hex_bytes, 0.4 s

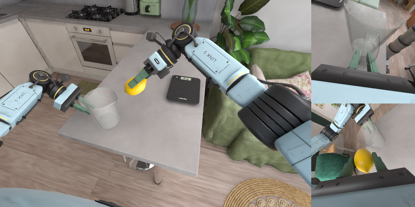R -67 303 384, -76 61 -23, 18 54 82, 53. L -281 465 410, 80 57 -17, -20 -1 -98, 22. Camera 533, 0 72 69, 100 0 0

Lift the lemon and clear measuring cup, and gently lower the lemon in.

85B7665D360D5F07EF8FAB2974E94B936801727FFF
